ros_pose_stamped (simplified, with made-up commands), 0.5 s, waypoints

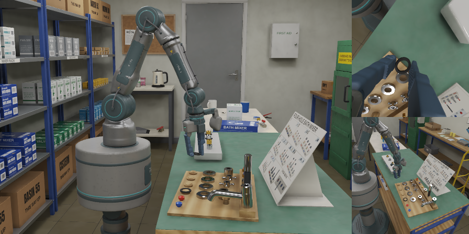R 400 -60 88, 10 4 -99, 89 45 11, 35. Base. Camera 395 -1672 528, -6 98 -17, 100 6 0
pose: {position: {x: 0.3997, y: -0.0602, z: 0.0877}, orientation: {x: 0.524, y: 0.850, z: 0.044, w: 0.032}}
gripper: {position: 0.0346}
base: {forward: 0.0000, left: 0.0000, turn_left: 0.000}

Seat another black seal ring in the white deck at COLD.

pose: {position: {x: 0.4157, y: 0.0575, z: 0.1015}, orientation: {x: 0.524, y: 0.851, z: 0.033, w: 0.024}}
gripper: {position: 0.0348}
base: {forward: 0.0005, left: 0.0002, turn_left: 0.001}
